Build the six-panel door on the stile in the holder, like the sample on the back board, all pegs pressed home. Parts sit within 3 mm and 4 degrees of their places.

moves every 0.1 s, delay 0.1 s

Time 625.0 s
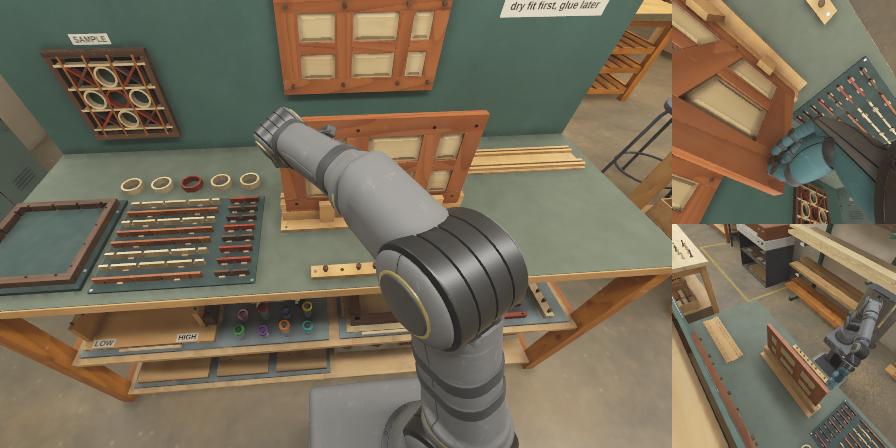C548 R474589391494506600473596493010t513528604i521551606m505549605e522549281 E495548

R505507472495506505500t500493500i500509499m500509500
R507517472489513512500i499507499
R509526476483520518500t499497500i499503500
R511534479478526523500i499500500m501501500
R512538480475529525500
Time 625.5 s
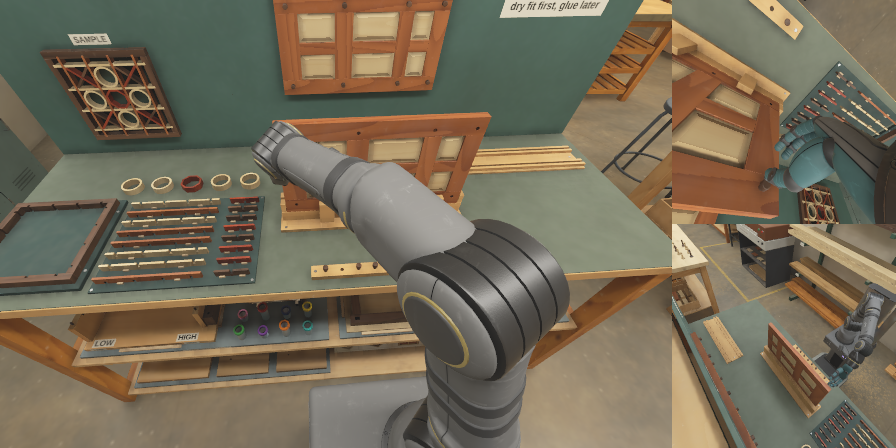C548 R477598380513525596452586484024t513521604i520558605m505558605e525548277 E495548

R513540480475530526500
R514541479475530526500
R515544476475530527500
R516546474475530527500
R518549471475530527500
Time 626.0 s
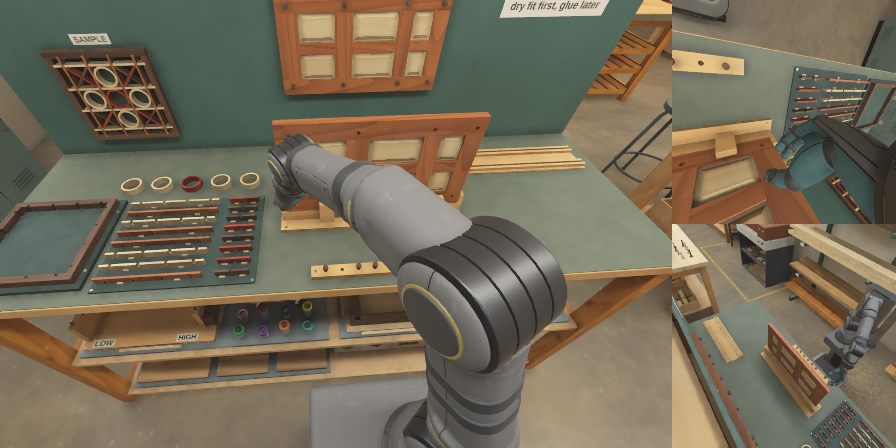C548 R483615371531559574421560485024t513521604i520558605m506557605e525548278 E495548

R519549470475530527500
R519545471475530527500
R518538474475530526500
R517529478476530526500
R516521482476530526500
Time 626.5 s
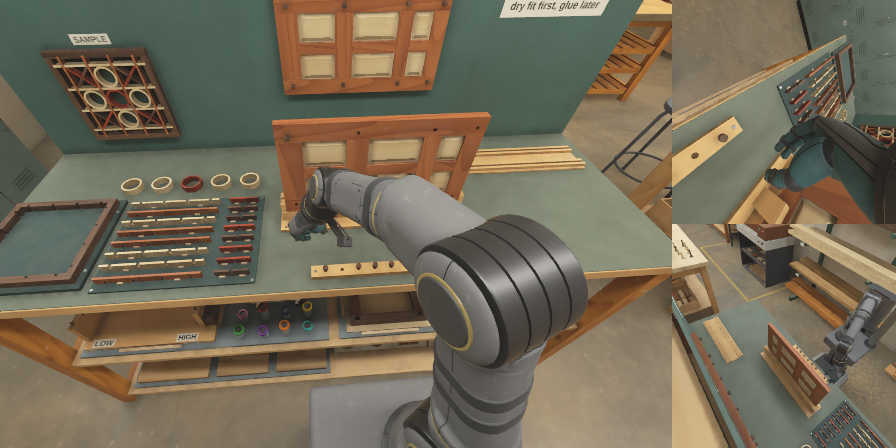C548 R490634358525591532403523511024t513521604i520558605m506557605e528547278 E495548

R516514486477531527500
R515512490477530526500
R512518493482525521500e499503510
R508525496487518515500
R504525497493510509500
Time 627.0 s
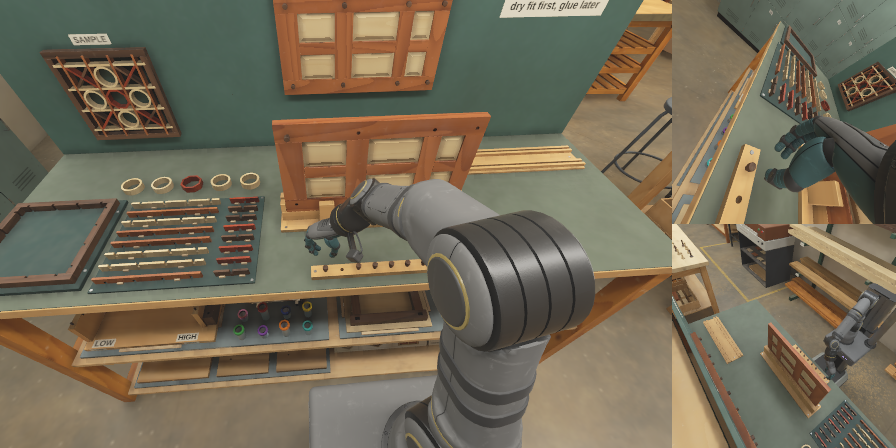C548 R494640353504600503408502540024t513521604i520558605m506557605e530548281 E495548

R503520499
R502512500
hold
hold
hold
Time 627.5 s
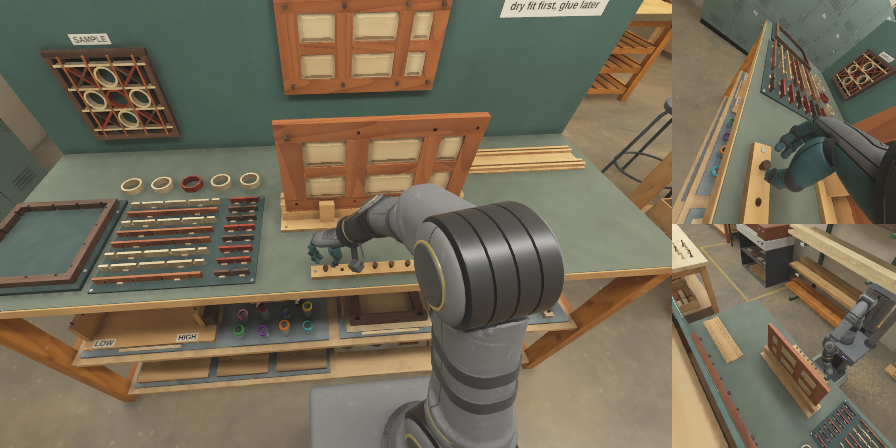C548 R494646353500600500410500543024t513521604i520558605m506557605e528549284 E495548

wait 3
R500506500
R500512500
R501516500
R501515500
hold
hold
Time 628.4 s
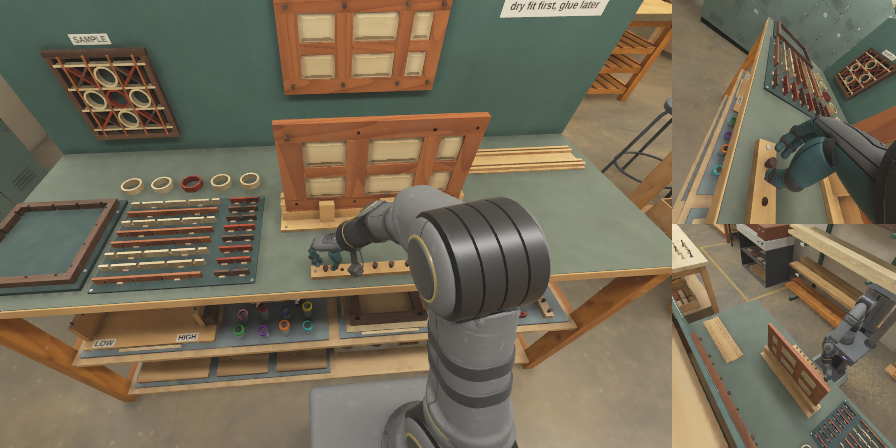C548 R494650353500600500410500543024t513521604i520558605m506557605e527550287 E495548

hold
Rt500503500i500497500m500497500
Rt500505500i500495500m500495500
Rt500505500i500495500m500495500
Rt500504500i500495500m500494500
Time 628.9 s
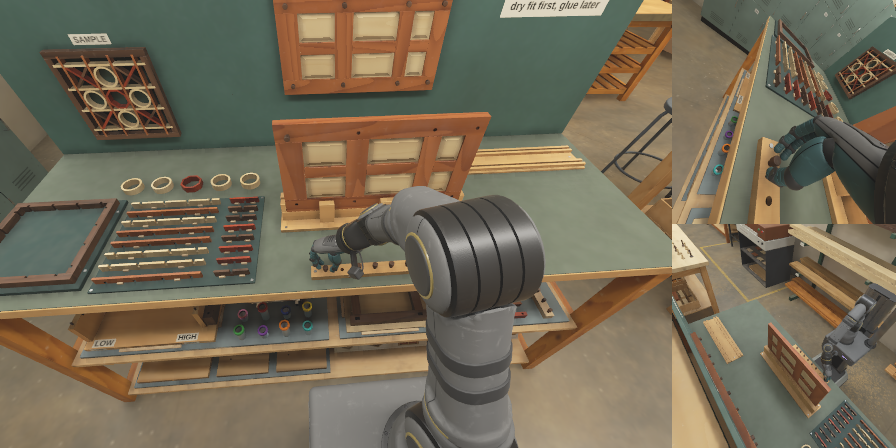C548 R494651353500600500410500543016t513525605i520554605m506553605e527551288 E495548

Rt500504500i500495500m500494500
Rt500504500i500495500m500494500
Rt500504500i500495500m500494500
Rt500501500i500497500m500499500
Rt500505498i500498499m499498498
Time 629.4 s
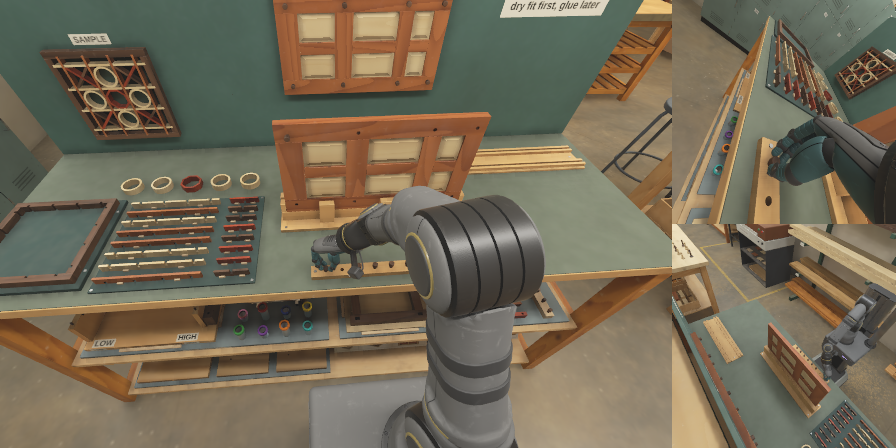C548 R494651353500600500410500543008t513528605i520549606m506547606e527550287 E495548

Rt501509497i499497498m499496497
Rt501512496i499496498m499495497
Ri499495498
Ri499494498
hold
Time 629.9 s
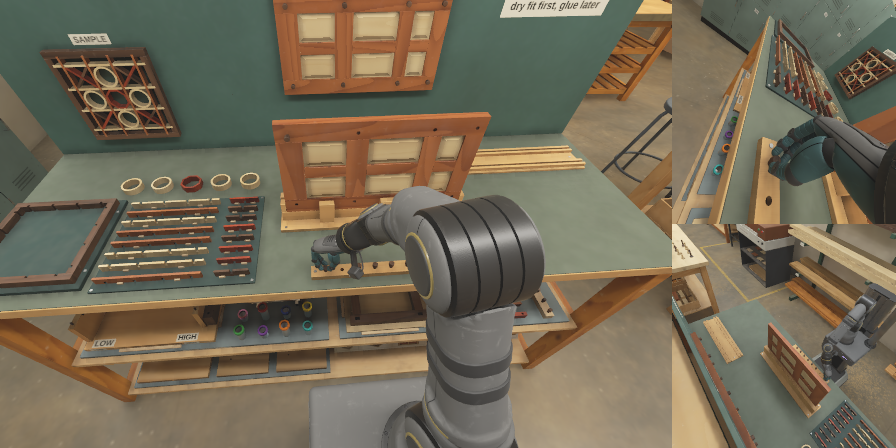C548 R494651353500600500410500543005t513530604i520549605m505546605e527550287 E495548

Rt500508498m500496499
Rt500506498i499495498m501497499
hold
R500495500i499496499
R500486500
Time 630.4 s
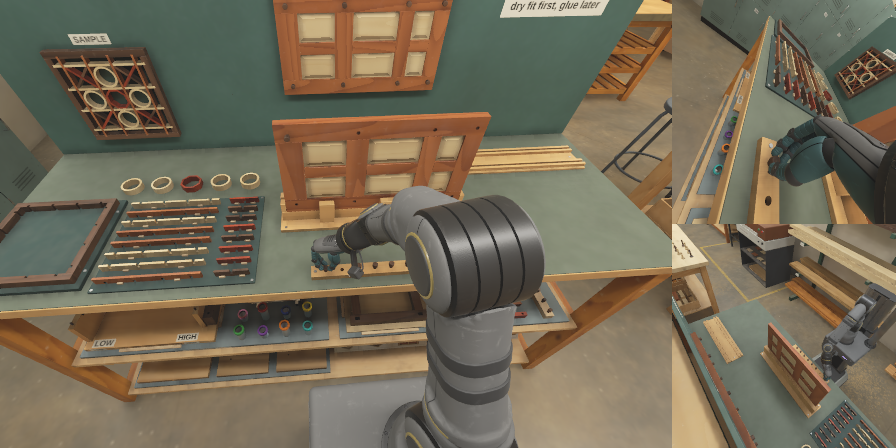C548 R494651353500600500410500543006t513529604i521549605m506546605e527550287 E495548

R496480506505496496500
R489480515513490488500
R482485525522484481500t501508498i499495498
R477492531528480476500
R475497533532477474500t501509497m499496498
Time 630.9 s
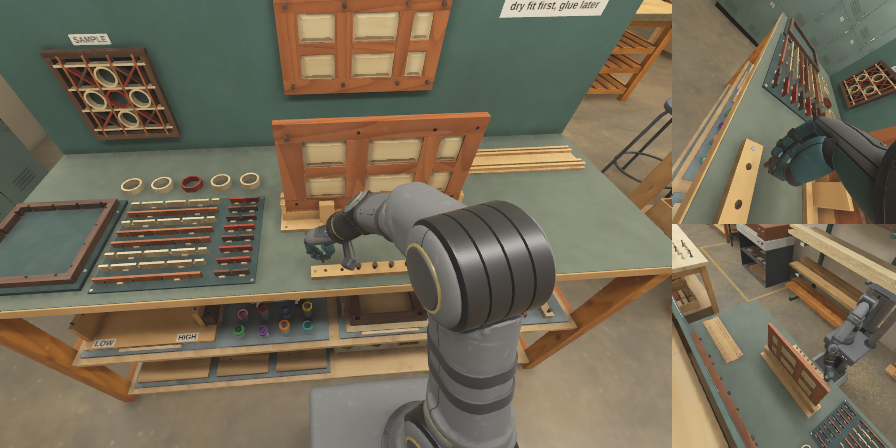C548 R490645359515597519405508531005t513529604i521548605m506546605e526550284 E495548

R475499532533476473500t501510497i498494498
R475499530534474474500
R476498527533473474500
R478498524533472475500
R481498521533472475500
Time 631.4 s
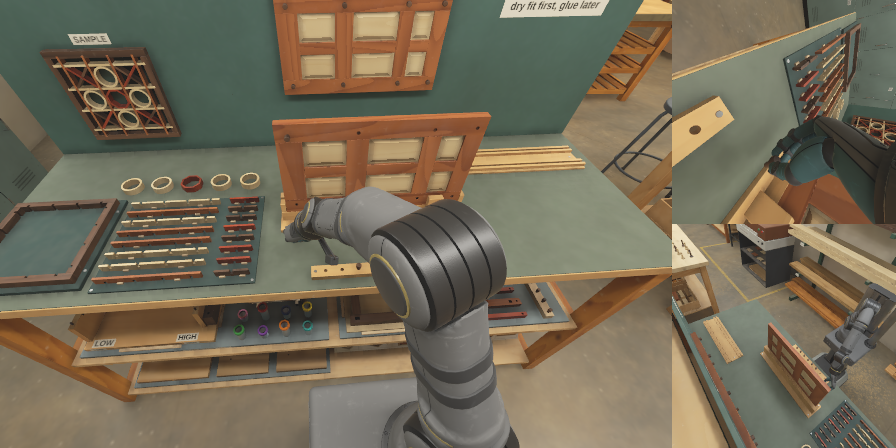C548 R481643372530569566406534507005t513530604i520549605m505546605e519552287 E495548

R485499517533472476500
R489500513532471476500
R493500509532471476500t500506498i499495498m500498499e502506512
R496500506532470477500e502506513
R498500508530473479500e501507514
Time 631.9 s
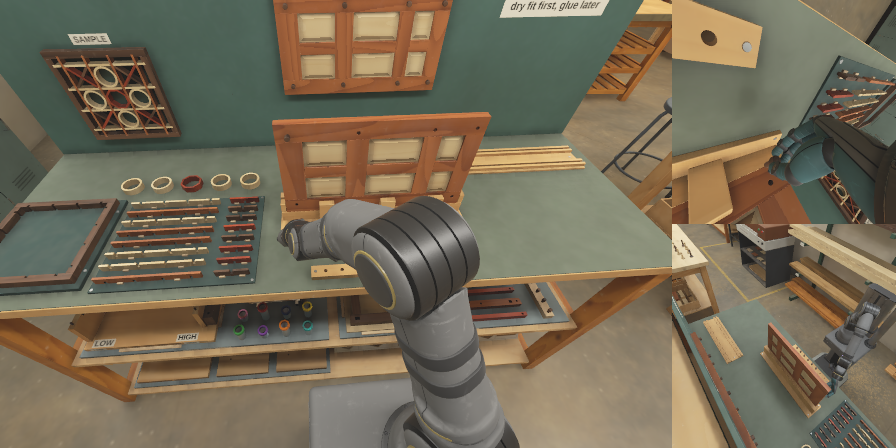C548 R476642379513524596423564494005t513530604i520549605m505546605e517555291 E495548

R498499515524477483500
R498500520517484489500
R499499521509491494500
R500500516
hold
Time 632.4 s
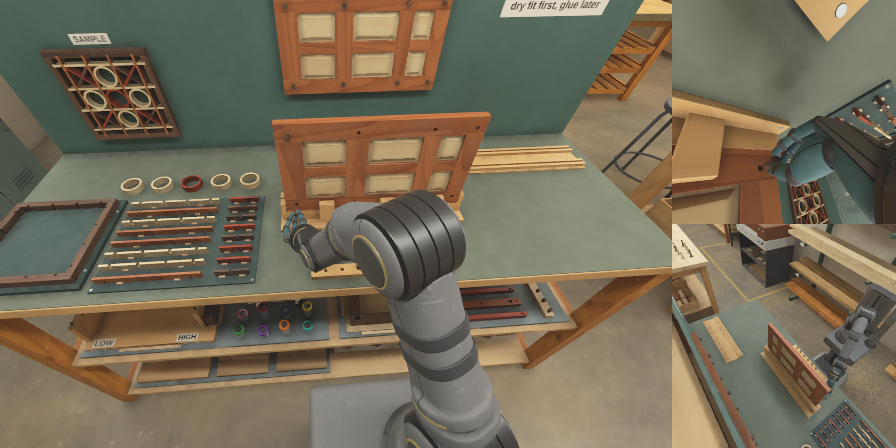C548 R474641386493500600436577495005t513530604i520549605m505546605e517558297 E495548

R501499504501500500500
hold
R501500501
hold
hold
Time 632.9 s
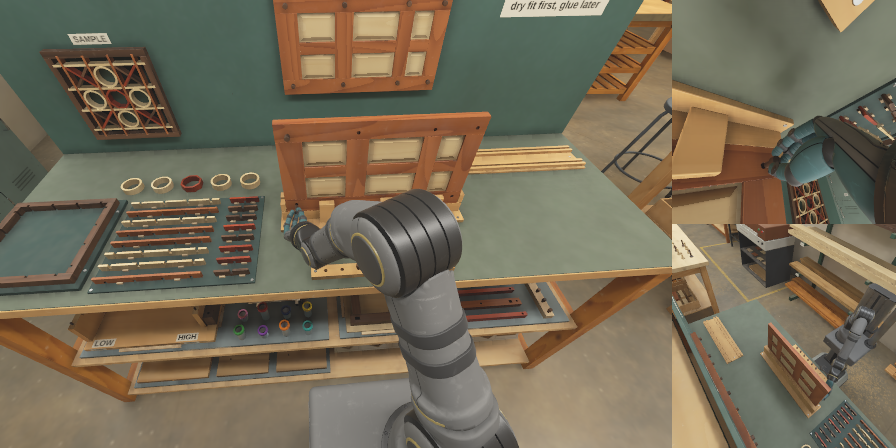C548 R475641386493499600436577496005t513530604i520549605m505546605e517558297 E495548

hold
R500500501500501500500
R500500502
R500501504
R501500505500501500500
R501500506
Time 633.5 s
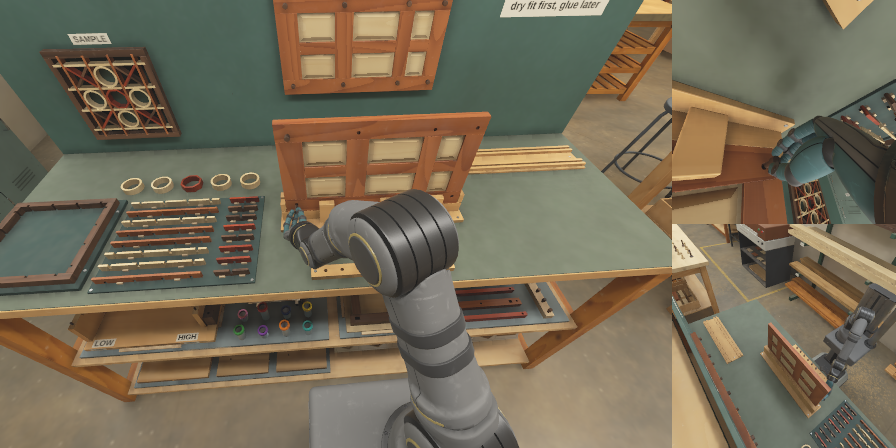C548 R474641387494499600436577497005t513530604i520549605m505546605e516559298 E495548

R501499506
R500500505
hold
hold
hold
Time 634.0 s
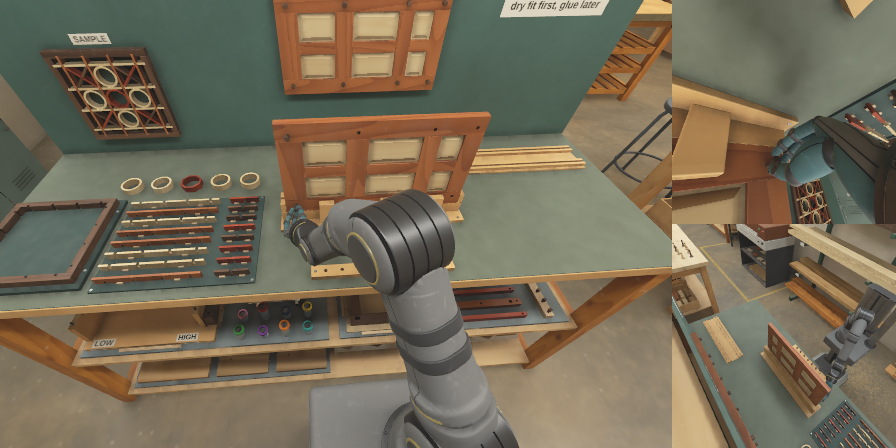C548 R474641389494499600436577497005t513529604i520549605m505546605e516560298 E495548

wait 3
R500499503499500507500t500511497i499493498m500497499
R500499505499500513500t500512496m500496499
R500499507498500519500
R500499508499500520500i498492497m500495498
R500499507499500516500t501513495m500494497
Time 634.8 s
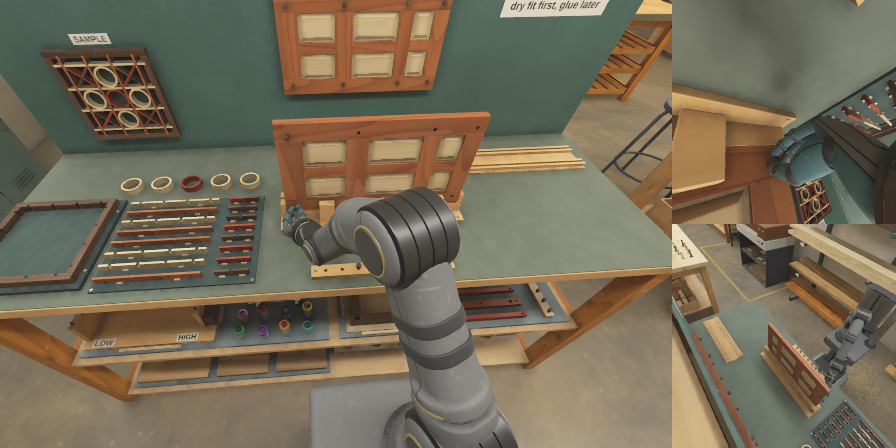C548 R474641391495500600423563496004t512530604i520548605m505546605e519561302 E495548

Rt502515494i498491496
Rt502516494i498490496m499493497
hold
hold
R500500501t502512496i498493498m500496498
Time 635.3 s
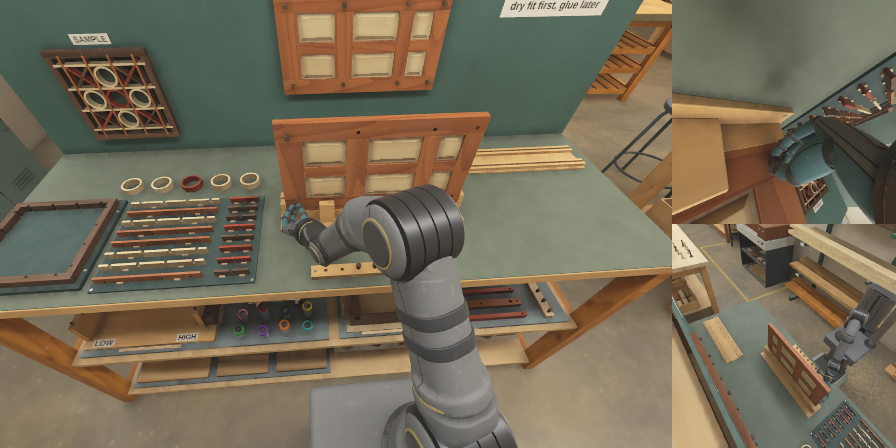C548 R474641391495500600419559496003t512531604i520548605m504545605e520562303 E495548

R500500499t501504499i499498499m500499499
R500500498t500499500i500500499m500501500
R500500497t500499500i500501500m500502500
R501500491t500498500i500502500m500503500
R503499483498502501500t500498500i500502500m500503500
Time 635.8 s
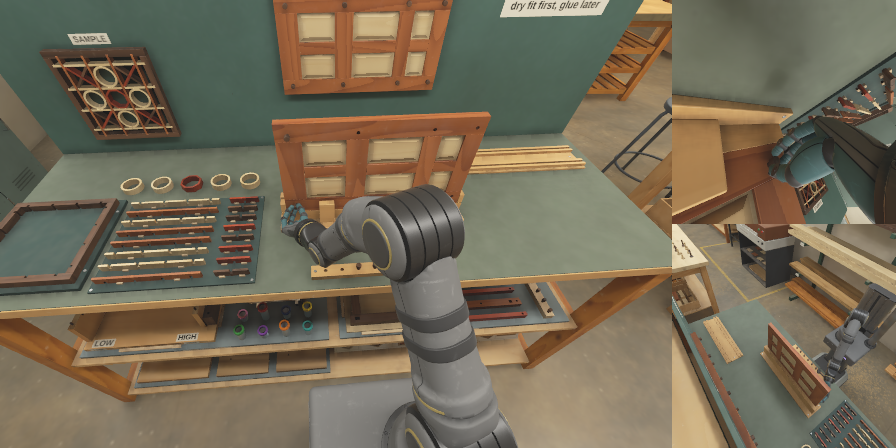C548 R474641390495500600419559496008t512528604i520550605m505547605e520561303 E495548

R506499478492507503500t500495500i500505500m500507500
R510498476483514507500t501494500i500507500m501509500
R514497477475521510500
R518496479469526513500
R521496480466528515500
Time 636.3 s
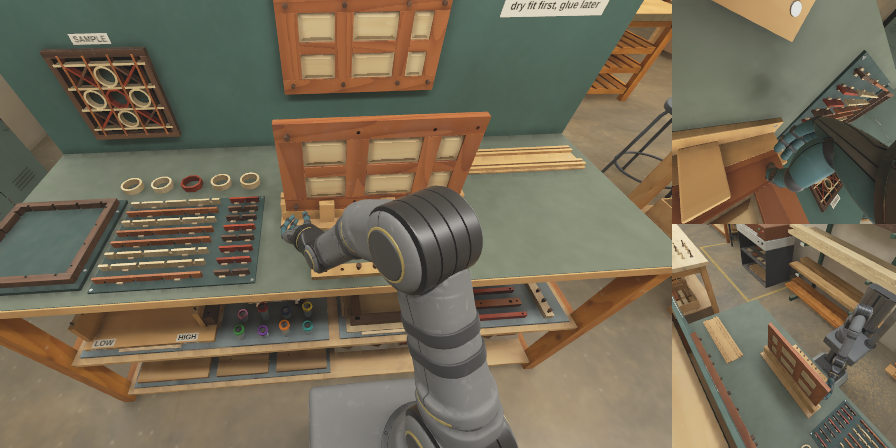C548 R479641380516527595413549500023t512522604i520557605m505557605e521555294 E495548

R524495480464528517500
R527495479464527519500
R530494478463526520500
R535494478464525522500
R538493477464524523500
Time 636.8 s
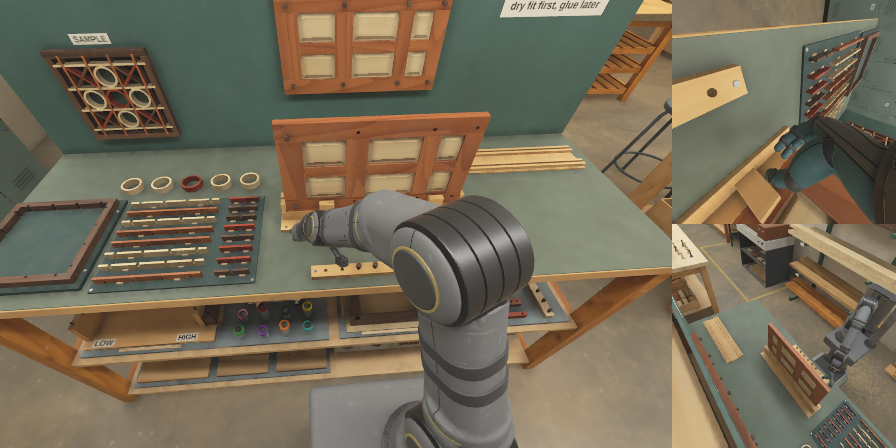C548 R490641372531569565406531513023t512522604i520557605m506557605e526550285 E495548

R542492476465523525500
R545491474465522526500
R549491472466522527500
R550494471468521527500
R543504475474517522500
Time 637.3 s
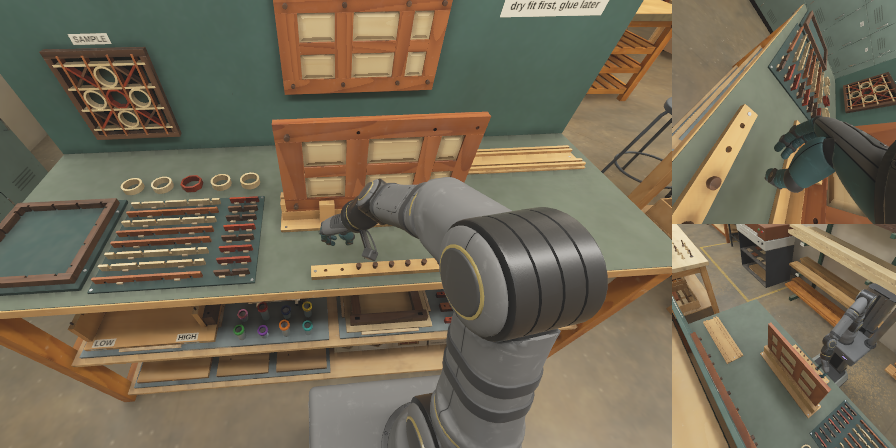C548 R506639360514597517406507534023t512522604i520557605m506557605e535548281 E495548

R532515482482512516500
R519521490489507509500e502504514
R510519495
R504513498
hold
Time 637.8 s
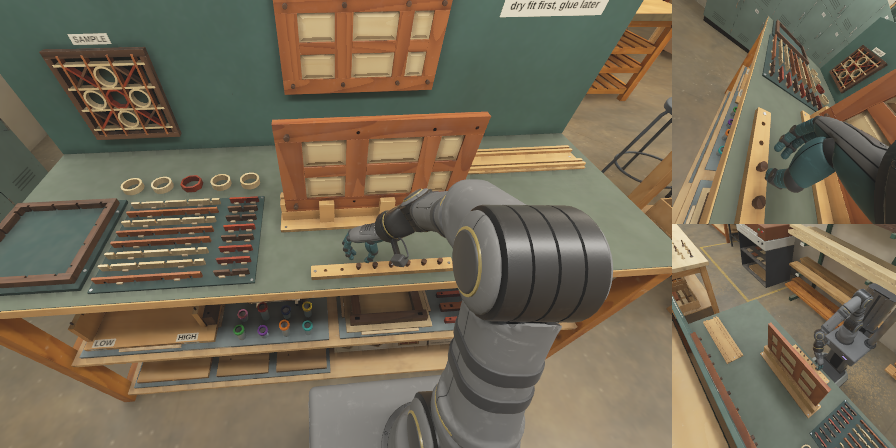C548 R514645354500600500410500543023t512522604i520557605m506557605e536549285 E495548

R501503500500500500500
hold
hold
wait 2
R500506500
R500512500
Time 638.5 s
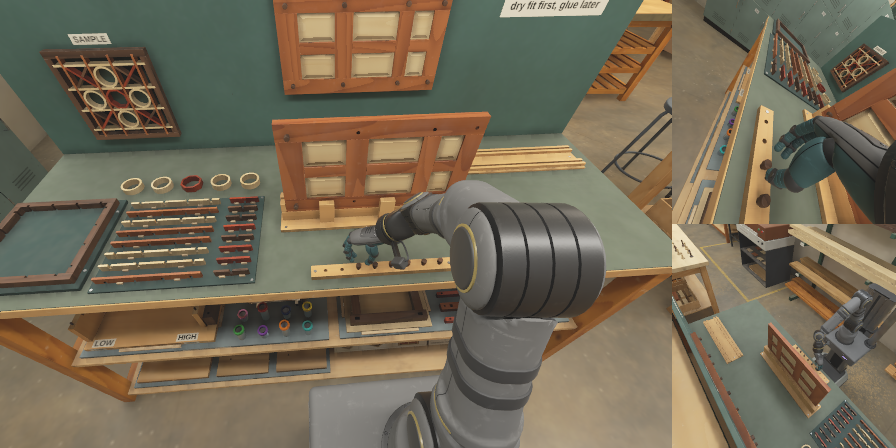C548 R514646354500600500410500543023t512522604i520557605m506557605e536549286 E495548

R500516500
R501515500
R501510500
hold
hold
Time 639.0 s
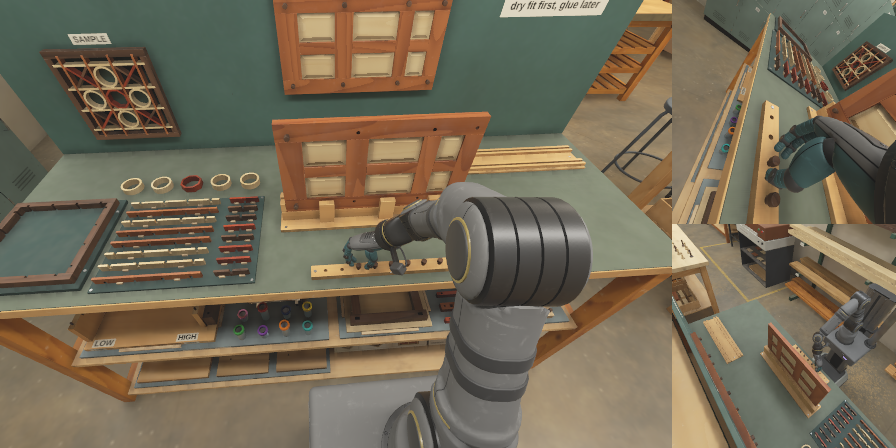C548 R514651354500600500410500543023t512522604i520557605m506557605e536550289 E495548

Rt500502500i500498500m500497500
Rt500505500i500496500m500495500
Ri500496500
Rt500504500i500496500m500495500
Rt500503500i500496500m500495500
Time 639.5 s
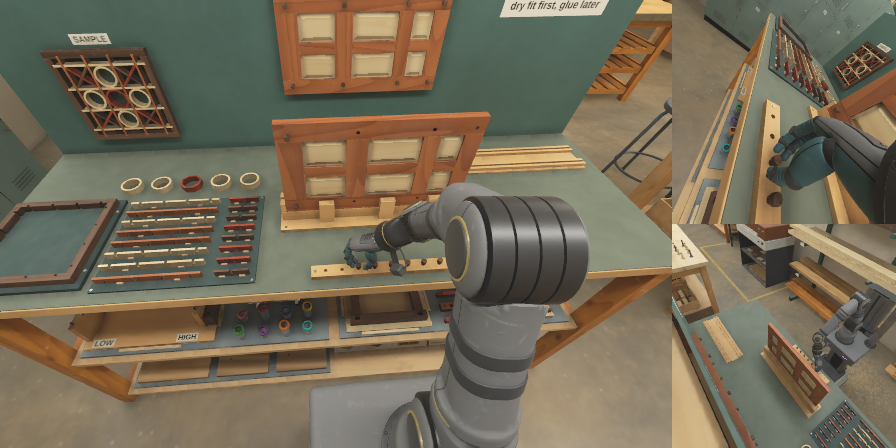C548 R514651354500600500410500543015t513526604i520554605m506553605e536550289 E495548

Rt500503500i500495500m500495500
Rt500503500i500495500m500495500
Rt500504500i500495500m500495500
Rt500501500i499499500m500499500
Rt501505498i499498499m500498498
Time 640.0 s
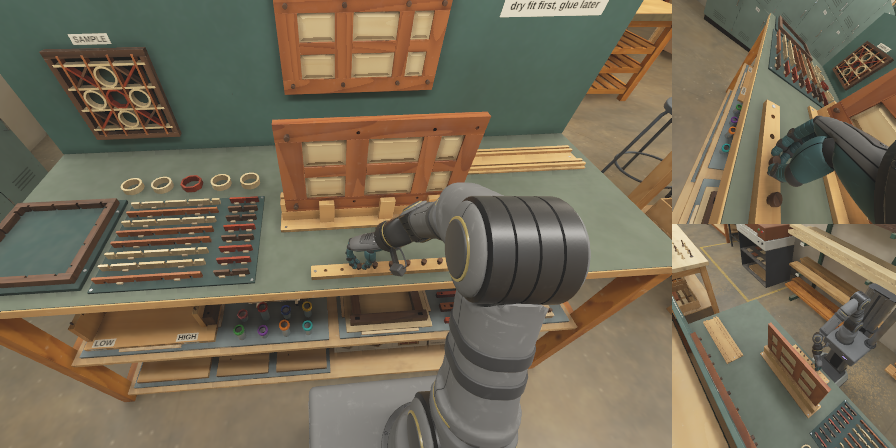C548 R514651354500600500410500543007t513528605i521548606m506547606e536550289 E495548

Rt501510496i499497498m499496497
Rt501511496i499495498
Rm499495498
Ri498494498
Rt500508498
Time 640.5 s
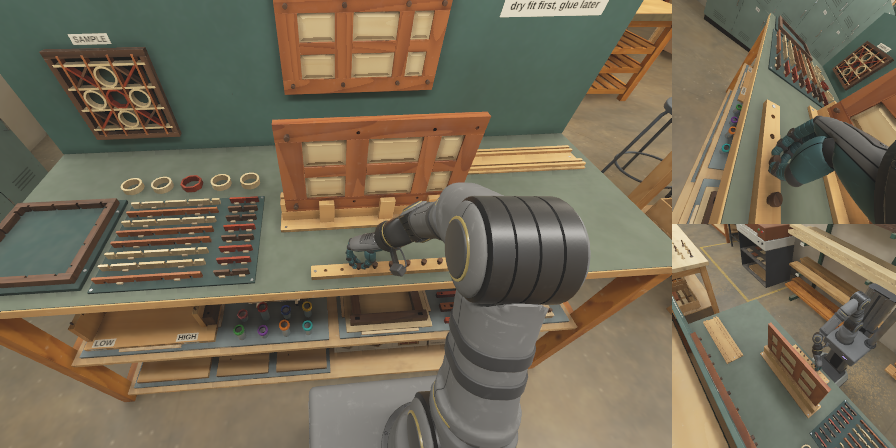C548 R514651354500600500410500543005t513530604i520549605m505546605e536550289 E495548

hold
hold
R500491501
R500483501501499499500
R499479506506492492500
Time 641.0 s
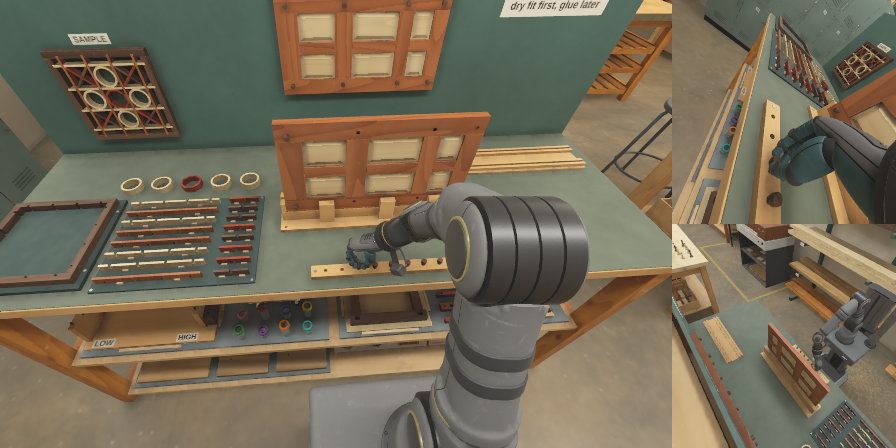C548 R514650354500600500410500543005t513530604i520549605m505546605e536550287 E495548

R499481511513484484500
R499488516519477477500
R499493520522473473500
R498497523524472471500
R497498527524471470500
